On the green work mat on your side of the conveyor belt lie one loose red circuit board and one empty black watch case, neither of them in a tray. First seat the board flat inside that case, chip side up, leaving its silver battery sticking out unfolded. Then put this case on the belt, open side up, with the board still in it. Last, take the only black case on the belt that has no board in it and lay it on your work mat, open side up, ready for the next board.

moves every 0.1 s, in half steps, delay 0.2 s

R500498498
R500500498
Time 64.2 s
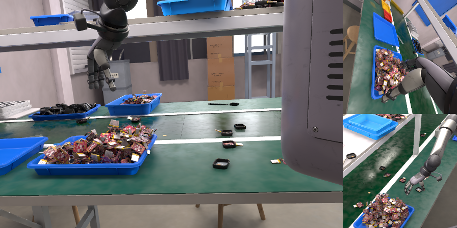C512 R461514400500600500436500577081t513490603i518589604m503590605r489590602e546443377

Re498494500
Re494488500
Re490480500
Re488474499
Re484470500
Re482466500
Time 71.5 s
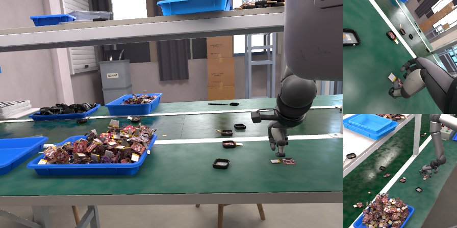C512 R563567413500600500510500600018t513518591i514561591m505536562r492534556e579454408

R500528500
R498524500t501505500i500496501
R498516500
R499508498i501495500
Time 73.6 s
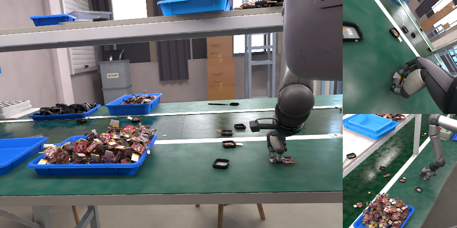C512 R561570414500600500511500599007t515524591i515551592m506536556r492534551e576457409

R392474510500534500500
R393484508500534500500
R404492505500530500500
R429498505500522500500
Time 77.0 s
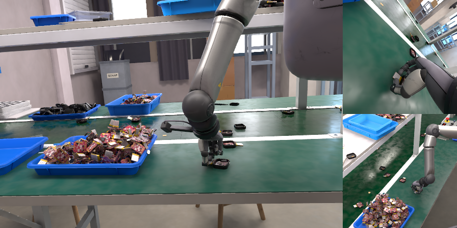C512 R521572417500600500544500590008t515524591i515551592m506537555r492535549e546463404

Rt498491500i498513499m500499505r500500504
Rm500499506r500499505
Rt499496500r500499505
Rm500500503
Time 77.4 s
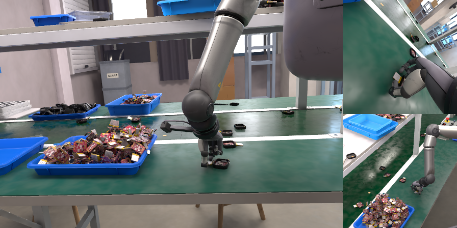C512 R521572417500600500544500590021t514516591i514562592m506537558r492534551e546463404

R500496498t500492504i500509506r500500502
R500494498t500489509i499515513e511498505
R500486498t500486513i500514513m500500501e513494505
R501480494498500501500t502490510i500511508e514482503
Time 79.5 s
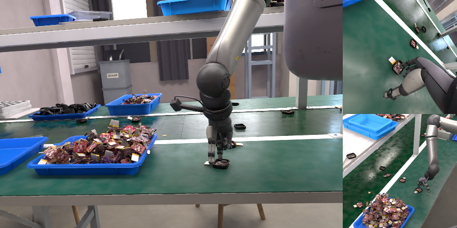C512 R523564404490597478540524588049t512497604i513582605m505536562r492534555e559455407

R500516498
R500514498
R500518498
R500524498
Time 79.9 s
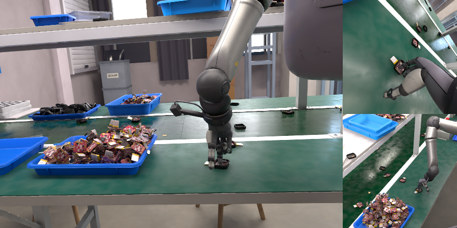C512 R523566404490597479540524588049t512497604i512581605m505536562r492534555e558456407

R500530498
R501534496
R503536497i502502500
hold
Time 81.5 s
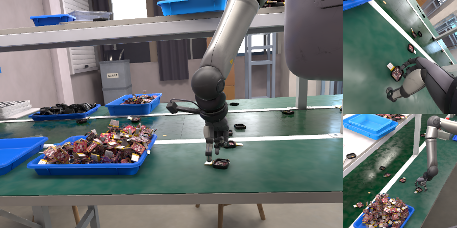C512 R522564411495599490541511590032t513508595i513570594m505536562r492534555e554455405

R492536523514500495500t500503499i500499499
R496534509507498498500t500504499i500496499m500500498r500500499
R500528502i501495500m499500500r500500501
R500518500i501495501
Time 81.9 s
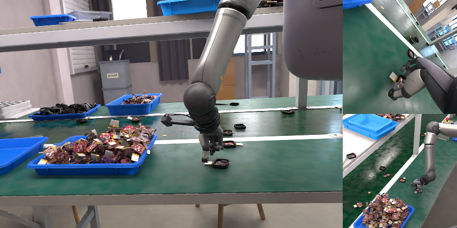C512 R521570416500600499541501591023t513515591i513564591m505536562r492534555e547461404

R500510498t501502500i501496500m500500501r500500501
Rt501503500i501495500
Ri500495500
Rt500504500i500495500
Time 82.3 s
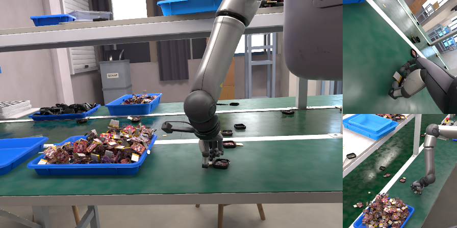C512 R521573417500600500541500591017t514518590i515558591m505536562r492534556e547464404

Rt500504500i500495500
Ri500495500
Rt501503500i501495500
Rt501503500i501495500
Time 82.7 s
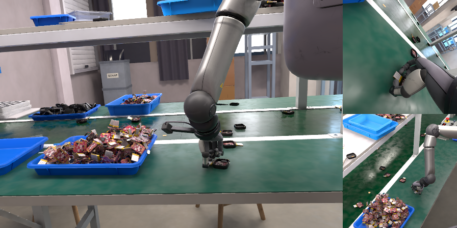C512 R521573416500600500541500591009t514522590i515552592m505536562r492534556e547464404

Rt500502500i500499500
Ri500498498r500500499
Rt500503498i500496497m500500497r500500497
hold
R500496500t500504498i501494498
R500490500m500500497r500500498
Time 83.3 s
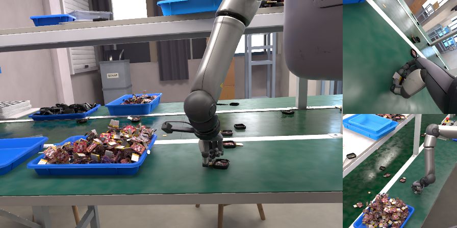C512 R521572416500600500541500591007t514524591i515551592m505536561r492534554e547464404

R500486500r500500498
R499486498
R499488498m500500497r500500498
hold
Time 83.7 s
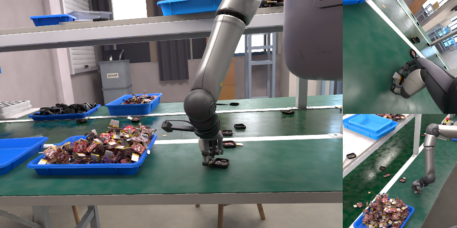C512 R521571417500600500541500591007t515524591i515551592m505536557r492534552e547462404

hold
R500498498m500501499r500501498
hold
hold
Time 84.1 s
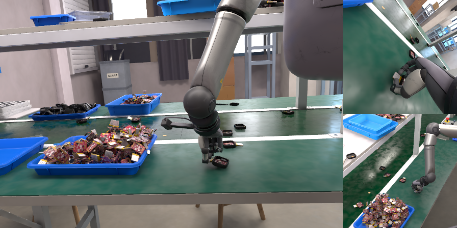C512 R521570417500600500541500591007t515524591i515551592m505537555r492534550e547462404

hold
R500502498
R499504498
R499508498
R499510498
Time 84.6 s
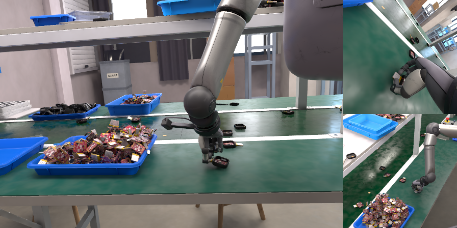C512 R521570417500600500541500591007t515524591i515551592m505537554r492535549e547462404

R500510498
R500506498t500503499i501496498r500501500
Rt500501499i500498499
R498498500t500499500i500501500r500499500
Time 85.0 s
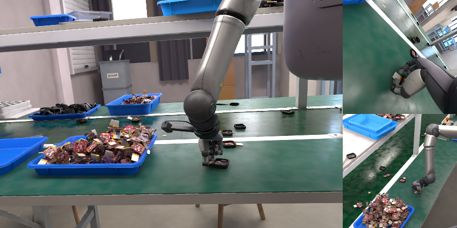C512 R521572416500600500541500591007t515524591i515551592m505537554r492535549e547463404

Rt500497500i500502500r500499500
Rt500496500i500504500
R500498498t499493500i499510500m500500502r500500502
Rt498486501i498517499m500499504r500500504
Rt499485505i498518503m500499506r500499505
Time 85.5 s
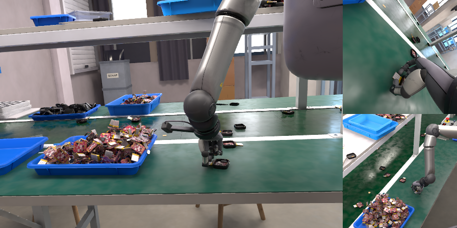C512 R521572417500600500541500591012t514521591i515553592m505537555r492534549e547463404

Rt499490503m500500505r500500504
Ri499506502m500500504r500500503
R500498498
R503498497
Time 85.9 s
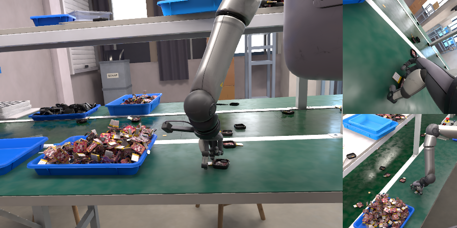C512 R521572417500600500541500591034t513507594i513572595m505537560r492534554e547463404

R507494496r500500501
R515492491
R521492489
R526496486
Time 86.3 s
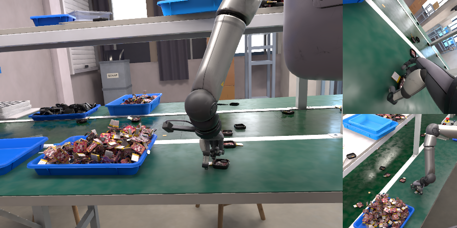C512 R522571416500600500541500591036t513506594i512573595m505536562r492534555e547462404

R527498484
R524502487
R519502490
R512502495
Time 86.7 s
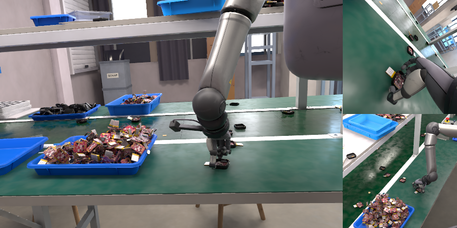C512 R526571414500600500541500591036t513506594i512573595m505536562r492534556e549462405

R507500496t500504497i500495497
R503502497
R500504498t500504497i501495497
R499506498t500504498i500497499
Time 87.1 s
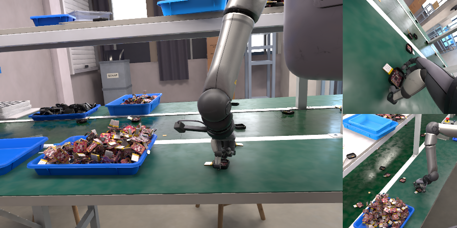C512 R528572413500600500541500591031t513509592i513569592m505536562r492534556e550462405

Ri501495500
Ri500499500
Rt500504499i500496499m500500499r500500499
Rt501507499i501494498m500500497r500500497
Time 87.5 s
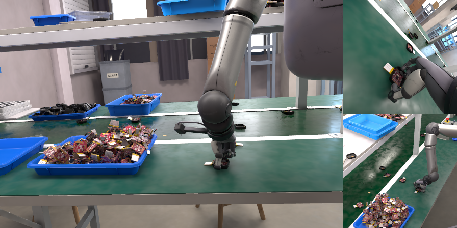C512 R528572413500600500541500591026t513513590i513567591m505537561r492534555e550462405

Rt501507499i501493498
Ri501493498m500500497
Rm500500497r500500498
R500496500r500500498
R500490500m500500497r500500498
R502482500
R503476503t500507499m500500498r500500498
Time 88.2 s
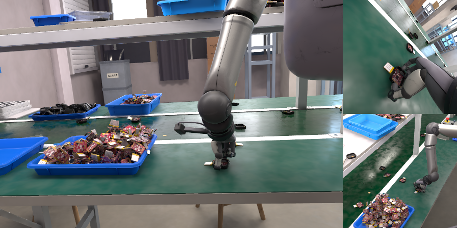C512 R528572413500600500541500591026t513513591i513566591m505537557r492534551e550462405

R508470510m500500498e522478503
R510472511e522480503
R508478508m500501498r500501498e518484502
R505486503e512490503
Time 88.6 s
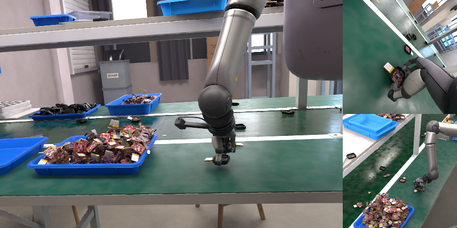C512 R529568414500600500541500591026t513513591i513566591m505537554r492534549e553458405

hold
hold
Rr500501499
hold
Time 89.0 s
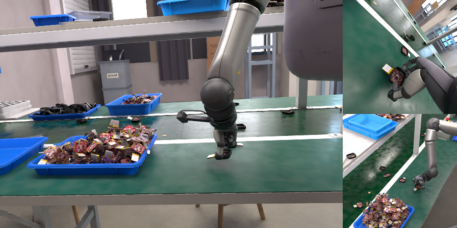C512 R530566415500600500541500591026t513513591i513566591m505538553r492535548e554457406

hold
hold
hold
hold
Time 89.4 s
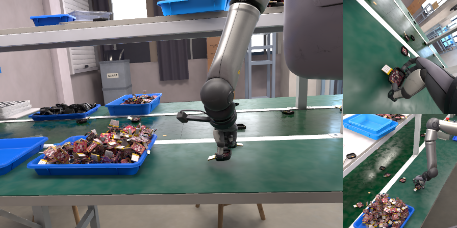C512 R530566416500600500541500591026t513513591i513566591m505538553r492536547e554457406

hold
hold
hold
Re502500499
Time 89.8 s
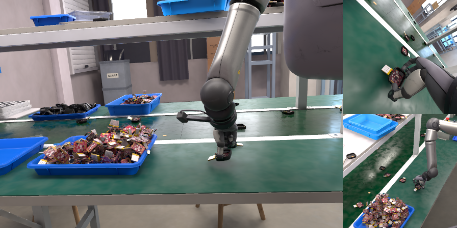C512 R530566416500600500541500591026t513513591i513566591m505538553r492536547e554457406

Re505502497
hold
R500496498e511502499
Re513504497
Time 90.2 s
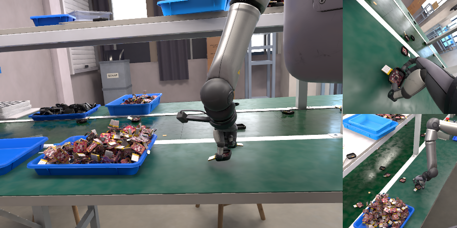C512 R530566415500600500541500591026t513513591i513566591m505538553r492536547e555458405

Re516508496
R498496500e518508494
Re518508492
Re521510491
